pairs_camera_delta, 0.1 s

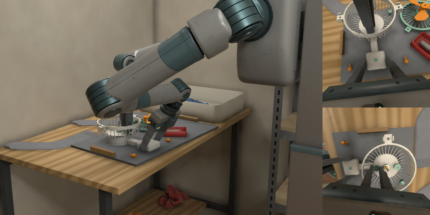R -137 83 1674, 0 97 25, -65 -19 73, 23. L -44 139 1615, -40 77 50, 60 -19 78, 72. Base. Camera 569, 0 -97 -25

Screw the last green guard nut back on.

R: position x=+0 y=+0 z=+0 rotation rx=+0.0 ry=+17.3 rz=+4.9 grip=-9 | L: position x=+0 y=+0 z=+0 rotation rx=+0.0 ry=+0.2 rz=+0.1 grip=-10 | base forward=+0 left=+0 turn_left=+0.0
